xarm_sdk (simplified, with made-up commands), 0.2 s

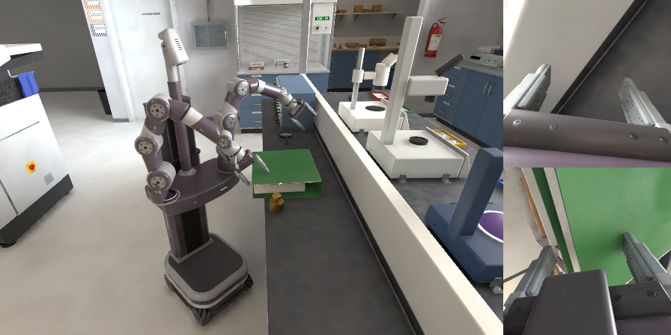R 338 120 916, 40 44 -81, 54 60 59, 94. L 225 635 1014, 52 50 -69, -15 -74 -65, 94. Camera 1099 -621 1536, -64 60 -48, 69 72 -2
right.set_servo_cartesian([337.9, 119.9, 915.6, 143.7, 0.1, 137.8])
right.set_gripper_position(850)
left.set_servo_cartesian([224.6, 635.4, 1013.9, -136.6, -18.0, -27.9])
left.set_gripper_position(850)

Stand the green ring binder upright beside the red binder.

right.set_servo_cartesian([333.4, 89.2, 909.5, 145.8, -0.1, 135.3])
left.set_servo_cartesian([225.1, 635.1, 1014.3, -136.6, -17.9, -27.9])
